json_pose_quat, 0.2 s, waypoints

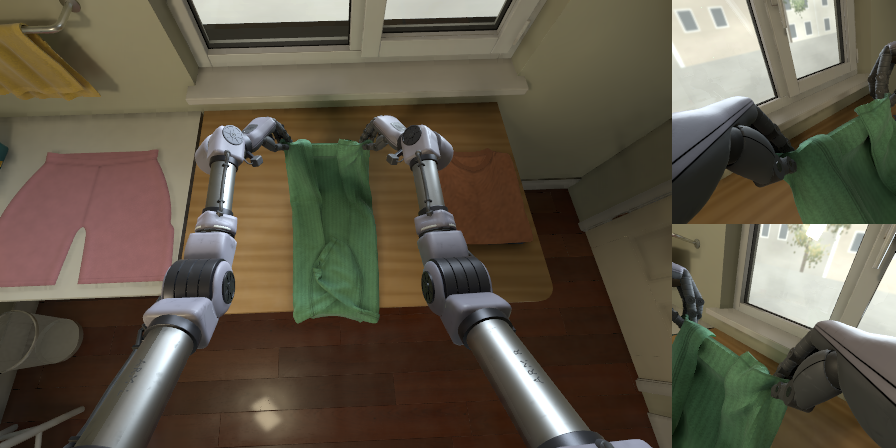R 729 -102 217, 18 48 -86, 90 26 34, 0, tips 15 36 124, 21 52 126, 5 52 127, -11 48 122, -28 49 109. L 734 120 218, 18 -49 -86, -90 28 -34, 1, tips 15 -38 124, 21 -54 127, 5 -53 126, -11 -47 122, -28 -49 109. Base. Camera 216 -2 909, 36 -1 -93, -4 -100 0
{"right": {"position": [0.729, -0.102, 0.217], "rotation": [0.064, -0.548, -0.792, -0.261], "gripper": 0.000, "thumb": [0.015, 0.036, 0.124], "index": [0.021, 0.052, 0.126], "middle": [0.005, 0.052, 0.127], "ring": [-0.011, 0.048, 0.122], "little": [-0.028, 0.049, 0.109]}, "left": {"position": [0.734, 0.120, 0.218], "rotation": [0.066, 0.542, -0.796, 0.261], "gripper": 0.001, "thumb": [0.015, -0.038, 0.124], "index": [0.021, -0.054, 0.127], "middle": [0.005, -0.053, 0.126], "ring": [-0.011, -0.047, 0.122], "little": [-0.028, -0.049, 0.109]}, "base": [0.000, 0.000, 0.000]}

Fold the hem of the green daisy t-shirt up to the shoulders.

{"right": {"position": [0.735, -0.103, 0.216], "rotation": [0.064, -0.549, -0.792, -0.260], "thumb": [0.020, 0.073, 0.106], "index": [0.020, 0.032, 0.116], "middle": [0.005, 0.039, 0.120], "ring": [-0.010, 0.047, 0.122], "little": [-0.029, 0.049, 0.109]}, "left": {"position": [0.741, 0.120, 0.217], "rotation": [0.066, 0.543, -0.796, 0.260], "gripper": 0.000, "thumb": [0.019, -0.073, 0.106], "index": [0.019, -0.031, 0.116], "middle": [0.005, -0.041, 0.120], "little": [-0.029, -0.049, 0.109]}, "base": [-0.007, 0.000, 0.000]}
